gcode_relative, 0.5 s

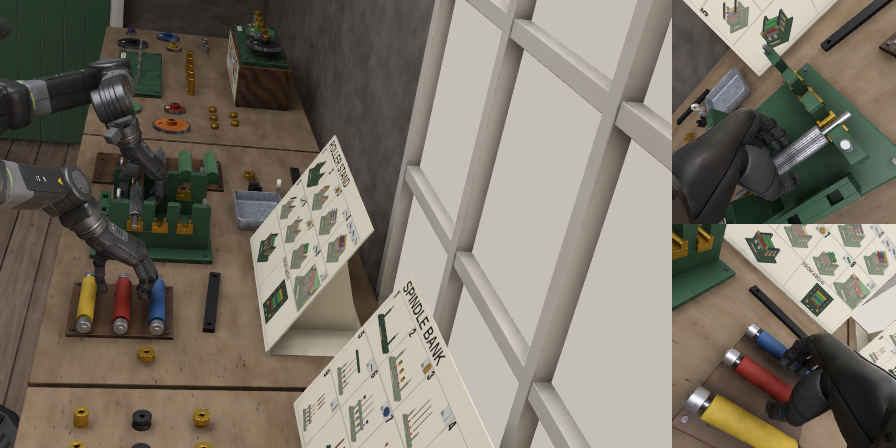R 477 -90 53, 0 0 -100, 95 30 0, 50, tips 15 15 125, 21 79 126, 4 80 126, -12 80 122, -28 82 109. L 413 210 71, -21 -3 -98, -96 -19 21, 36, tips 15 -21 124, 21 -72 125, 4 -72 126, -13 -72 121, -27 -74 109. Base. Camera 856 -1422 918, -1 90 -45, 98 9 15

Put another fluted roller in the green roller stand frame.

T1 G91 G1 X0.0 Y0.0 Z0.0 A0.0 B0.0 C0.0 S50.1
T2 G91 G1 X-3.6 Y17.7 Z65.8 A0.4 B-1.4 C0.0 S36.0
T2 M100 (index) 0.0 1.0 -0.8
T2 M100 (little) 0.1 -1.2 1.0
